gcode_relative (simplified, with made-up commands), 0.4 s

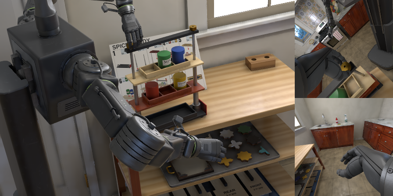R 372 -330 302, 46 54 -71, 77 -64 0, 24, tips 13 21 104, 18 58 106, 3 58 105, -11 58 103, -23 60 91. L 442 251 420, 0 0 -100, 26 97 0, 22, tips 13 -23 104, 18 -58 106, 3 -57 104, -11 -52 102, -23 -54 91. Base. Camera -359 -1280 1234, 41 74 -52, 84 -53 -9

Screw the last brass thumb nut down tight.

T1 G91 G1 X-0.2 Y0.4 Z0.2
T2 G91 G1 X-0.5 Y0.2 Z-0.2 A0.2 B0.0 C0.2 S7.2
T2 M100 (thumb) -0.2 3.8 2.0
T2 M100 (index) 0.1 -2.6 0.7
T2 M100 (middle) -0.4 -1.2 0.9
